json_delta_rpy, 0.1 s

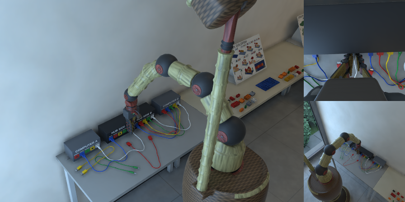R 695 104 46, 1 0 -100, 11 -99 0, 10. Base. Camera -593 879 1423, 65 -46 -61, -57 -82 3

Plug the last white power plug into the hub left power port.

{"arm": {"position": {"x": -0.8, "y": -0.2, "z": 0.6}, "grip": 0.19}}
